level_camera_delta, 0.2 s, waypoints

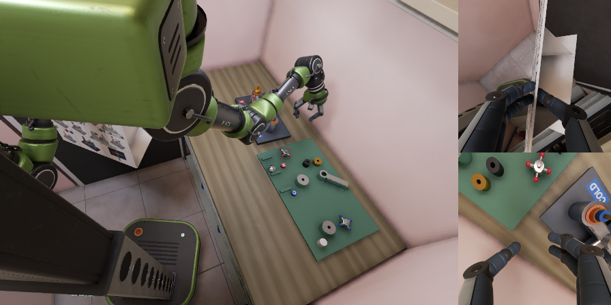R 388 679 675, 0 100 1, -94 0 35, 43, tips 0 -31 146, 12 29 147, -12 30 147. L -517 599 605, -29 96 -2, 37 13 92, 0, tips 0 7 144, 12 -6 146, -12 -7 146. Base. Camera 1671, 7 82 56, 100 -8 0

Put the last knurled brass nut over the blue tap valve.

R533526440499522500499t500500499i500500500m500500500 L500499500500500500500t500475485i500524486m500523487 B500500500
